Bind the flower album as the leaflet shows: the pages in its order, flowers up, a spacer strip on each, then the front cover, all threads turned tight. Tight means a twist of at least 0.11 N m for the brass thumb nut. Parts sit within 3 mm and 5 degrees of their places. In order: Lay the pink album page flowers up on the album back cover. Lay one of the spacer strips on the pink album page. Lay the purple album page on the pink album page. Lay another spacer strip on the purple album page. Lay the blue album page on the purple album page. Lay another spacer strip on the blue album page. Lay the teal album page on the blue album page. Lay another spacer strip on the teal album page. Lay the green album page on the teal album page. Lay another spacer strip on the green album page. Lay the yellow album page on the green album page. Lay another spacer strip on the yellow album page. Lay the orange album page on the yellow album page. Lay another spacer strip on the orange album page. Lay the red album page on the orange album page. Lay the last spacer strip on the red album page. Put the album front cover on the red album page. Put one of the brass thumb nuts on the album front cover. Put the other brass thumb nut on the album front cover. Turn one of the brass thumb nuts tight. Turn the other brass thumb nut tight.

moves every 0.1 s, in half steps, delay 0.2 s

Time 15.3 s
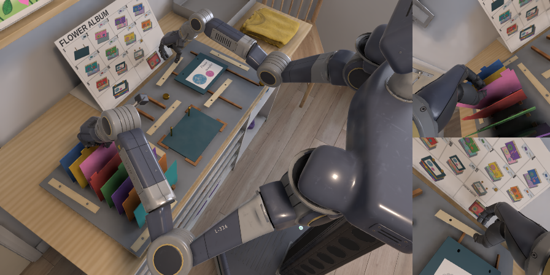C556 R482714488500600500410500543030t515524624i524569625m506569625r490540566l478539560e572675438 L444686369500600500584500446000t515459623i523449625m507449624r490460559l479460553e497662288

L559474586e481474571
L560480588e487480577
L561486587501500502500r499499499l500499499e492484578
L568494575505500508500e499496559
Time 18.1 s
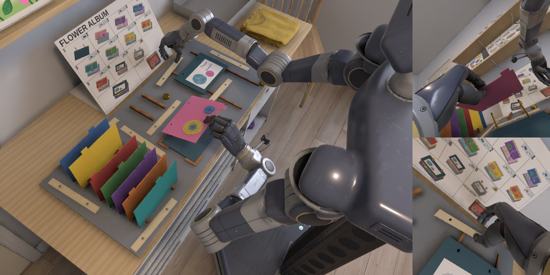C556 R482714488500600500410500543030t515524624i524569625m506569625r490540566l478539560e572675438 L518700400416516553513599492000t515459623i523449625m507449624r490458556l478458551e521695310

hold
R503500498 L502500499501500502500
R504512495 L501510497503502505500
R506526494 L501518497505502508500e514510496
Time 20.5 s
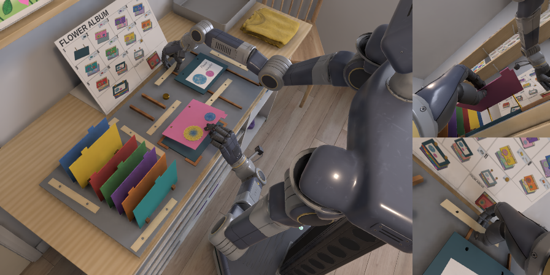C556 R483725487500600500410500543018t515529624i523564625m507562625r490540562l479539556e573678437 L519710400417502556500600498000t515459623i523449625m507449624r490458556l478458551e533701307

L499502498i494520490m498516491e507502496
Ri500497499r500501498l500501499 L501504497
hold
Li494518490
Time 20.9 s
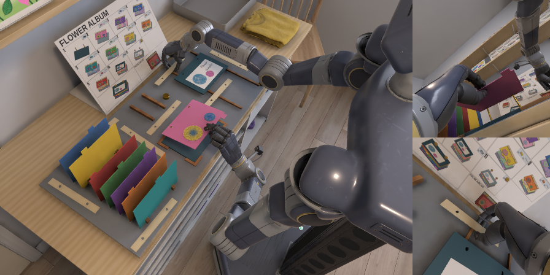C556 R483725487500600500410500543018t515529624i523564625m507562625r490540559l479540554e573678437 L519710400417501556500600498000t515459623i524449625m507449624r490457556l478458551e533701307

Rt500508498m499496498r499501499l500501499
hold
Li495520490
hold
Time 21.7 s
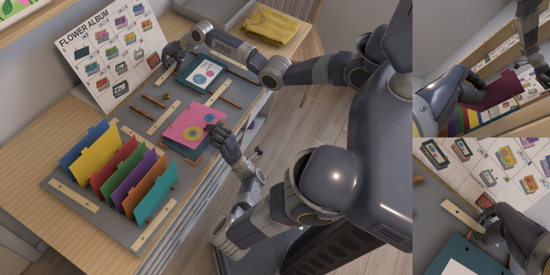C556 R483725487500600500410500543018t515529624i523563625m506562625r490542557l478541552e573678437 L519711400417502556500600498000t515459623i523449625m506448625r490457556l478458551e534701307

hold
hold
hold
hold
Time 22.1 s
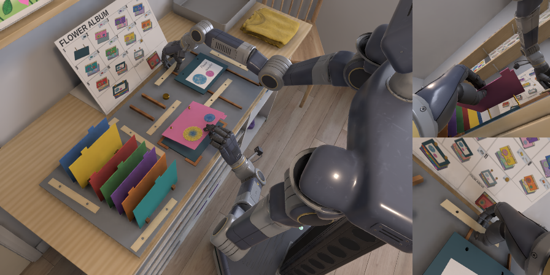C556 R483725487500600500410500543018t515529624i523563625m506562625r490542557l478541552e573678437 L519711400417502556500600498000t515459623i523449625m506448625r490457556l478458551e534701307

hold
hold
hold
hold
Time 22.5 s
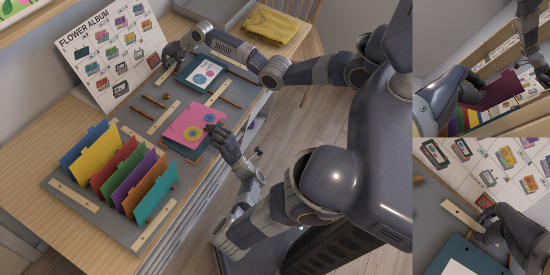C556 R483725487500600500410500543018t515529624i523563625m506562625r490542557l478541552e573678437 L519711400417502556500600498000t515459623i523449625m506448625r490457556l478458551e534701307

hold
hold
hold
hold
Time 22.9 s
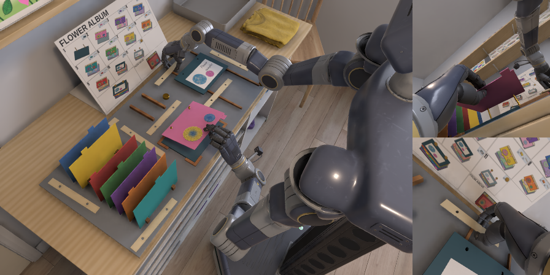C556 R483725487500600500410500543018t515529624i523563625m506562625r490542557l478541552e573678437 L519711400417502556500600498000t515459623i523449625m506448625r490457556l478458551e534701307

hold
Lt505467482i495521489
hold
hold
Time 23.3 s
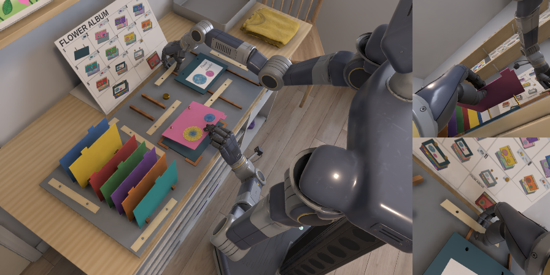C556 R483725487500600500410500543018t515529624i523563625m506562625r490542557l478541552e573678437 L519711400417502556500600498000t515459623i523449625m506448625r490457556l478458551e534701307

hold
hold
hold
hold
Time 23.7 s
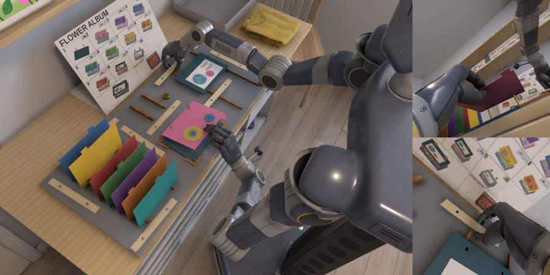C556 R483725487500600500410500543018t515529624i523563625m506562625r490542557l478541552e573678437 L519711400417502556500600498000t515459623i523449625m506448625r490457556l478458551e534701307

hold
hold
hold
hold
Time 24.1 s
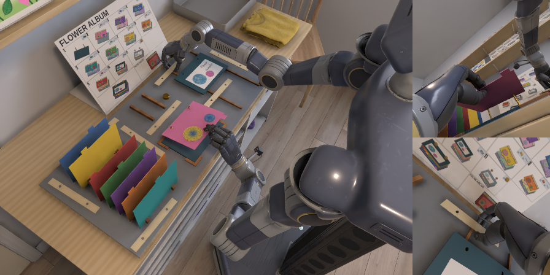C556 R483725487500600500410500543018t515529624i523563625m506562625r490542557l478541552e573678437 L519711400417502556500600498000t515459623i523449625m506448625r490457556l478458551e534701307

hold
hold
hold
hold
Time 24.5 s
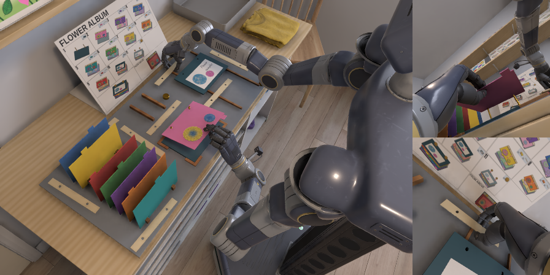C556 R483725487500600500410500543018t515529624i523563625m506562625r490542557l478541552e573678437 L519711400417502556500600498000t515459623i523449625m506448625r490457556l478458551e534701307

hold
hold
hold
hold
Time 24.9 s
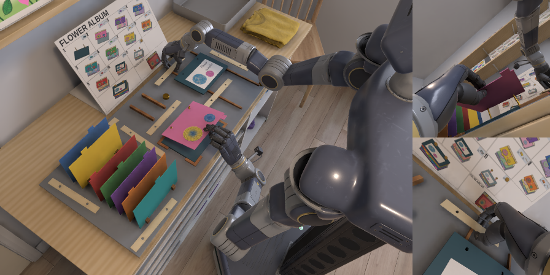C556 R483725487500600500410500543018t515529624i523563625m506562625r490542557l478541552e573678437 L519711400417502556500600498000t515459623i523449625m506448625r490457556l478458551e534701307

hold
hold
hold
hold
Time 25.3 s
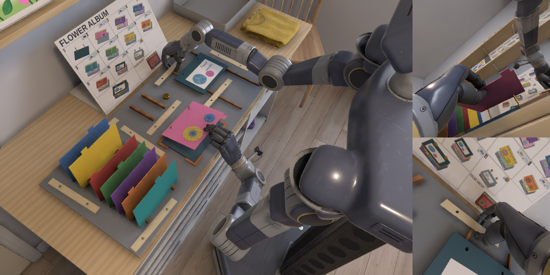C556 R483725487500600500410500543018t515529624i523563625m506562625r490542557l478541552e573678437 L519711400417502556500600498000t515459623i523449625m506448625r490457556l478458551e534701307

hold
Rt499508498m500496499r500501500
hold
hold
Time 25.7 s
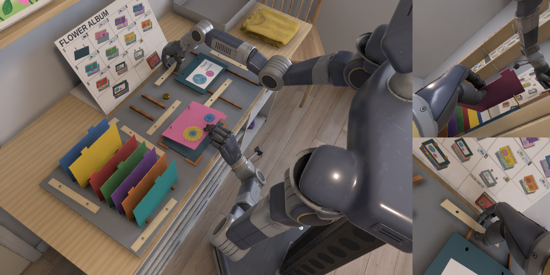C556 R483725487500600500410500543018t515529624i523563625m506562625r490542557l478541552e573678437 L519711400417502556500600498000t515459623i523449625m506448625r490457556l478458551e534701307

hold
L502502496t504472486i496518491m499515491
L502508496t502488496i498508497m499506497
L502512499t500501500i501500500m500499500
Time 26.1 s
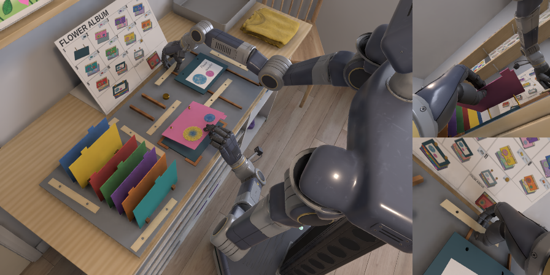C556 R483725487500600500410500543018t515529624i523563625m506562625r490542557l478542552e573678437 L519711400417502556500600498000t515459623i523449625m506448625r490457556l478458551e534701307

L502514499t500502500i501498500m501498500
L500512500498498497500t500502500i500497500m501497500
R502496499 L500508500496498493500t500503500i500496500m500496500
R502484499 L500506500494498490500t500507500i500491500m500492500r500502503l500501503
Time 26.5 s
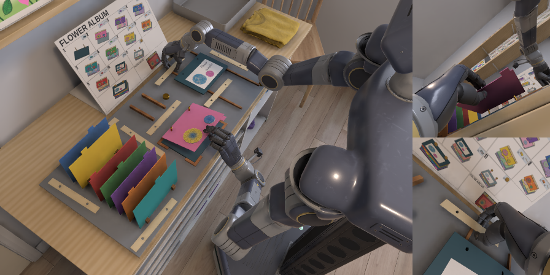C556 R483725487500600500410500543018t515529624i523563625m506562625r490542557l478542552e573678437 L519713400417501556500600498000t515462624i524447626m506447625r490457556l478458551e535702308

R501468497 L498508501494498490500r500503504
R502454485500500500500 L500508500496498490500r500502506l501502506
R507444470499502498500 L501504497496498490500
R511442446498502497500 L513502490r500501503l500500503
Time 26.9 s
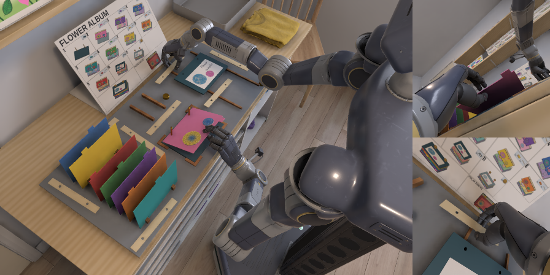C556 R483722487500600500410500543018t514529624i523563625m506562625r490542557l478542552e573678437 L518716400417509554507600494014t515468624i523439626m506440625r490459559l478459553e536702307

R514446425497504495500 L528500480r500500502l500500502
R518456411496504493500 L543498471m500499500r500500502l500500502
R519466406496504493500 L546492464499500498500r500500502
R518480401496504493500 L530474465493500488500r500500502
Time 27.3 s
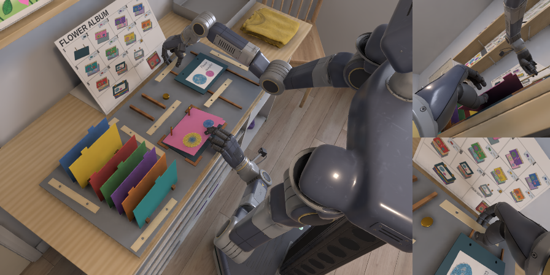C556 R485710477502600499411502545018t514529624i523563625m506562625r490542557l478542552e574681434 L521717398417514554511599492017t515470624i523437626m506438625r490460564l478460558e536702306

R518492401495504492500 L508456467487498480500t500499501
R517500400495504492500 L493444467483498473500
R519502398495506492500 L487436468481500469500t500499500
R519504398497506492500t501508499m500495498 L486434466481500469500e459470464
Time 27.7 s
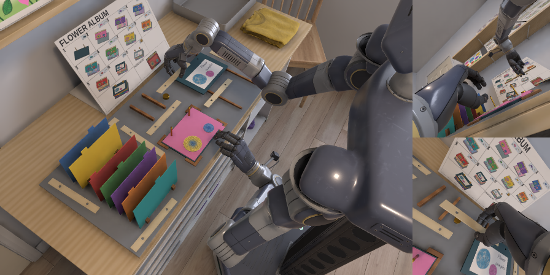C556 R489705456506600496412508548018t514529624i523563625m506562625r490542557l478542552e576687427 L528712391418524552520597487017t515470624i523437626m506437625r490460566l478461559e530699302

R518506401497504492500 L487434468481498469500
R519508410496504493500 L485432469481500469500
R515510422496504493500 L481434469481500469500
R512510440 L470440467481498469500
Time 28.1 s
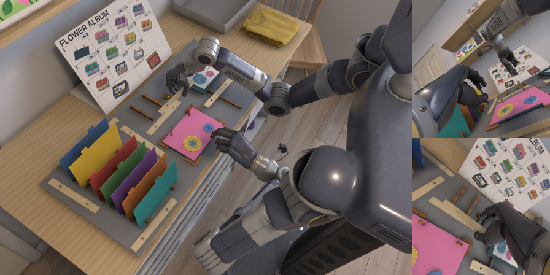C556 R493706433511599493415513551018t514529625i523563625m506562625r490542557l478542552e577692419 L524699384427550546543586473016t515469624i523437626m506437625r490460566l478461559e521693295

R509504461498500497500 L454448465481498469500
R506502480 L434458463482500471500
L419470461482500471500
L416482460481500469500e522478430
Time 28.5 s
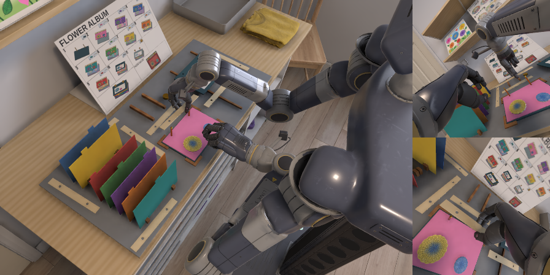C556 R496708420515598491417517552018t514529625i523563625m506562625r490542557l478542552e578693414 L518687376442573536562568461016t515469624i523437626m506437625r490460566l478461559e518688287

L416488460481500469500e531492448
L414494460481500469500e508480464
L410498462481500469500e479460471
L409500460481500469500
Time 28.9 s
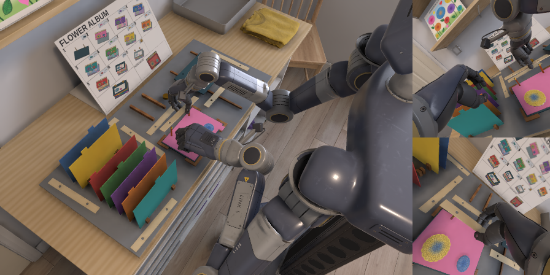C556 R496708419515598491417518552018t514529625i523563625m506562625r490542557l478542552e578693414 L499683366461589524575546453016t515469624i523437626m506437625r490460566l478461559e521683272

L410502462481500469500
L417506465482500471500
L428508467484500475500
Rt502508498 L446506475490500480500
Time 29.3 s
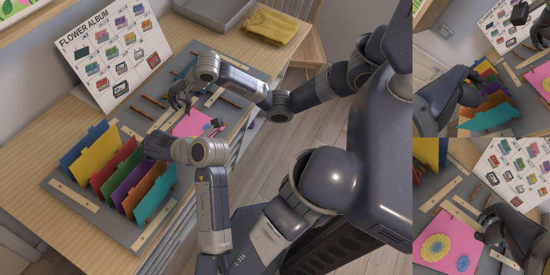C556 R496709419515598491417518552018t514529625i523563625m506562625r490542557l478542552e578693414 L479683357483598510583520448016t515469624i523437626m506437625r490460566l478461559e515673267

L463504483493500485500e482476502
L482502490e490482499
L496500498e497494502
hold
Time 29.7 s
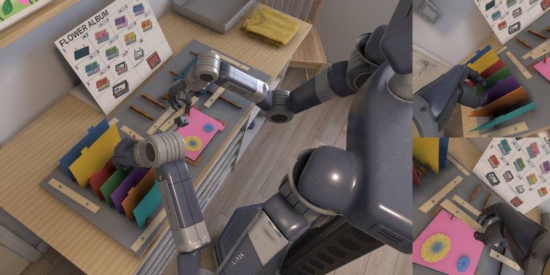C556 R496709419515598491417518552018t515529625i524564625m506562625r490542557l478542552e578693414 L467685351500600501584501446016t515469624i523437626m506437625r490460566l478461559e510666267

hold
hold
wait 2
L504500502
Rt499508498 L504500502498500501500
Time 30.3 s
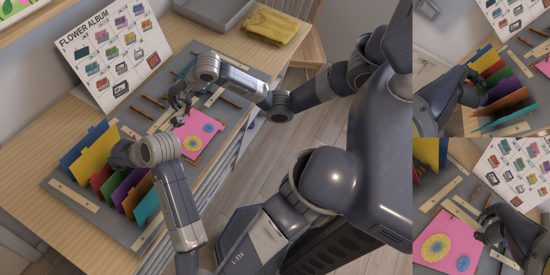C556 R496709419515598491417518552018t516529625i524564625m506562625r490542557l478542552e578693414 L466685350500600501585500447016t515469624i523437626m506437625r490460566l478461559e510665267

hold
hold
R503502501499498503500 L503510501
R503506501500494504500 L501526502
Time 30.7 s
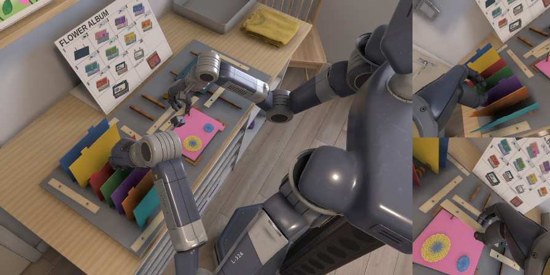C556 R496708419515598491417518552018t515529625i524564625m506562625r490542557l478542552e578693414 L466686350500600500585500447016t515469624i523437626m506437625r490460566l478461559e510665267

R504508500502492503500 L500534500
R504508500502492503500 L500536500
R504508500499492503500 L503532501
R504508500499492503500 L504526502
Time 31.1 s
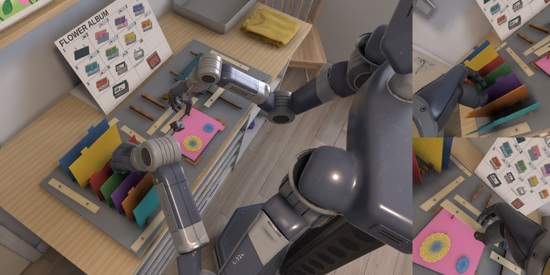C556 R496710419513599492414516548018t515529625i524564625m506562625r490542557l478542552e579694414 L465692350500600500585500447016t515469624i523437626m506437625r490460566l478461559e512668267

R503506501 L503514501
R501506502 Lt500497500i500505499m500501501
R501506502 Lt500496500i500506500m500503501
Lt500496500i500505500m500503501
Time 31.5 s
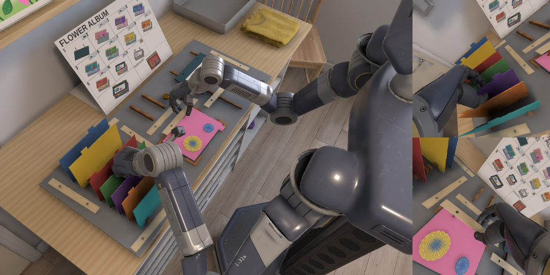C556 R497712419512599492412514545018t515529625i524564625m506562625r490542557l478542552e581696414 L466696350499600500585501447015t515469624i523437626m506440624r490460566l478461559e515672267

R503502498 Lt500496500i500505500m500504501
Lt500496500i500506499m500504500
R504500500 Lt500496500i500506500m500505500
R504500500 Lt500496500
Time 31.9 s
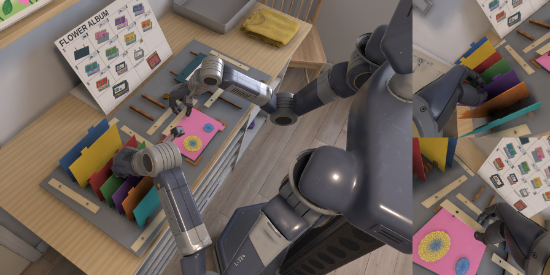C556 R497713419512599492412514545018t515529625i524564625m506562625r490542557l478542552e582696414 L465696351499600500585501447004t515463624i523445626m506445626r490460566l478461559e515672267

R504502500 Lt501493497i499503498m500503498r500500499
R503502501 Lt503478490i497509495m499509494r500500498l501500498
R501504502 Lt505466481i496516491m499515490r500500497
R501504502 Lt505464480i496518491m499517490r500500497l501500497
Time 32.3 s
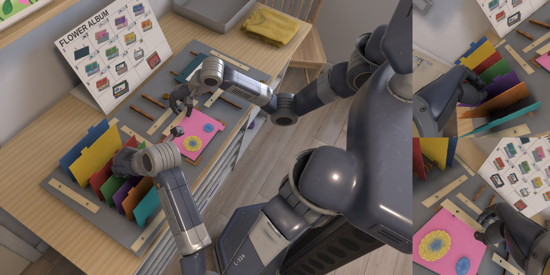C556 R497713419512599492412514545018t515529625i524564625m506562625r490542557l478542552e582696413 L465696351500600500585500447000t515461624i523448625m506448625r490460566l478461559e514672267

Lm499517489r500500497
Lt506466481i498518491r500500497l500500498
Lr500500497l500500498
Lr500500497l500499498
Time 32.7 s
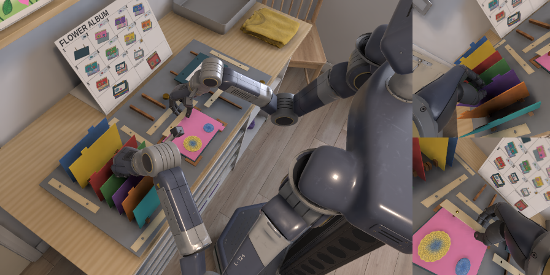C556 R497714419512599492412514545018t515529625i524564625m506562625r490542557l478542552e583696413 L465696351500600500584500447000t515459623i522448625m506448625r490460562l479461556e514672267

hold
Lr500499498l500499498
R503500501
R503510501502500503500
R504520500504500507500 Lr500499499l500499498
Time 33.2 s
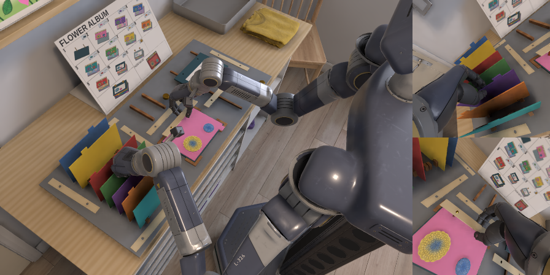C556 R497714419512599492412514545018t515529625i524564625m506562625r490542557l478542552e583696413 L465696351499600500585500447000t515459623i523448625m507448624r490460558l479459553e514672267

R504526500506502510500
R504528500507502512500
R504528500506502510500 Lr499499499
R504524500505502508500t501506499i500498500m500496499
